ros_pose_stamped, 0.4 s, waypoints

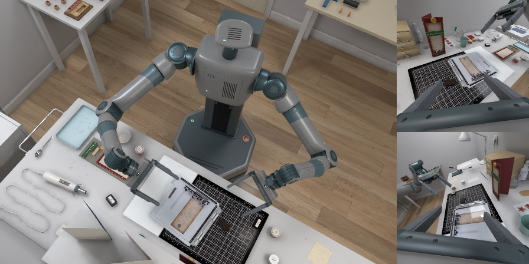R 686 -60 230, 3 84 -54, 84 -31 -44, 128. L 598 243 168, 48 -62 -62, -63 -74 24, 128. Base. Camera 1116 173 1676, -45 -12 -88, -34 94 4
right_pose: {position: {x: 0.6859, y: -0.0598, z: 0.2295}, orientation: {x: -0.772, y: -0.415, z: -0.246, w: 0.414}}
right_gripper: {position: 0.1280}
left_pose: {position: {x: 0.5984, y: 0.2430, z: 0.1680}, orientation: {x: 0.861, y: -0.266, z: 0.356, w: 0.247}}
left_gripper: {position: 0.1280}
base: {forward: 0.0000, left: 0.0000, turn_left: 0.000}

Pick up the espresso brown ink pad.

right_pose: {position: {x: 0.6859, y: -0.0600, z: 0.2295}, orientation: {x: -0.771, y: -0.415, z: -0.246, w: 0.415}}
left_pose: {position: {x: 0.6435, y: 0.2162, z: 0.1163}, orientation: {x: 0.893, y: -0.282, z: 0.308, w: 0.166}}
base: {forward: 0.0001, left: 0.0001, turn_left: 0.000}
